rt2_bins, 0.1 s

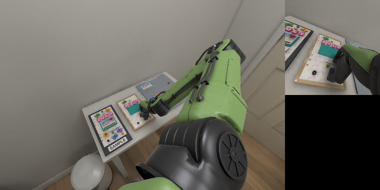R 344 -369 8, 6 14 -99, 85 -52 -2, 12, tips 18 28 107, 18 66 108, 6 44 74, -10 40 66. Base. Head -51 48. Camera 99 -62 624, 42 -52 -75, -78 -63 0

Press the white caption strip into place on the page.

0 128 128 128 128 128 128 223 128 128 128 128 128 128 128 128 128 128 128 128 128 128 128 128 128
